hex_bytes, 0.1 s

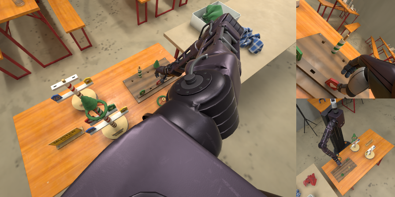R 74 680 466, 0 100 0, -58 1 82, 22, tips 13 22 104, 20 57 105, 5 57 105, -8 34 56, -18 33 51. Base. Head -50 65. Camera 779, 0 91 42, 100 0 0

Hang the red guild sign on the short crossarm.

800800800800800800B94800800800800800800800800800800800800800800800800800800800800
